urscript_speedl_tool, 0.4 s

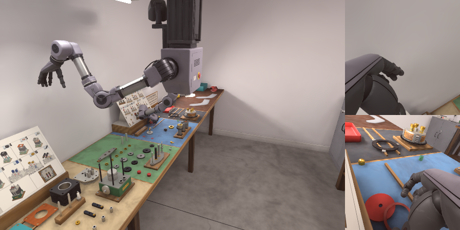R -190 780 1892, -12 93 36, 95 0 31, 36, tips 15 12 113, 24 81 115, 5 44 74, -11 40 66, -27 38 59. L -642 248 1144, 0 100 0, 93 0 -37, 96, tips 15 12 123, 26 -105 124, 5 -106 125, -16 -106 122, -40 -102 103. Base. Camera 1618, 0 35 94, 100 0 0

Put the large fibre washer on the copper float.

speedl(in_tool([-0.014, 0.000, 0.030, 0.00, 0.00, 0.00]), a=5) # right
rq_move(160) # right
set_thumb([0.000, 0.000, 0.000]) # right
set_index([0.000, 0.000, 0.000]) # right
set_middle([0.000, 0.000, 0.000]) # right
set_ring([0.000, 0.000, 0.000]) # right
set_little([0.000, 0.000, 0.000]) # right
speedl(in_tool([0.000, 0.000, 0.000, 0.00, 0.00, 0.00]), a=5) # left
rq_move(0) # left
set_thumb([0.000, 0.000, 0.000]) # left
set_index([0.000, 0.000, 0.000]) # left
set_middle([0.000, 0.000, 0.000]) # left
set_ring([0.000, 0.000, 0.000]) # left
set_little([0.000, 0.000, 0.000]) # left
set_base([0.000, 0.000, 0.000])
